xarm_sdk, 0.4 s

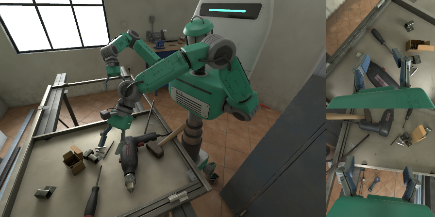R 437 -243 211, 23 61 -76, 94 -34 1, 109. L 635 78 169, 62 20 -76, 46 -88 14, 58. Base. Camera 732 479 602, -54 -62 -57, -76 65 1
right.set_servo_cartesian([436.8, -242.8, 210.9, 179.0, -40.3, 71.0])
right.set_gripper_position(798)
left.set_servo_cartesian([635.0, 78.5, 169.5, 169.3, -39.5, 34.6])
left.set_gripper_position(426)
base.move(0.0, 0.0, 0.0)

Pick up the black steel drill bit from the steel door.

right.set_servo_cartesian([441.4, -251.3, 204.1, 179.3, -38.6, 69.0])
right.set_gripper_position(776)
left.set_servo_cartesian([627.3, 41.3, 157.1, 172.3, -34.1, 37.9])
base.move(0.2, 0.1, 0.0)
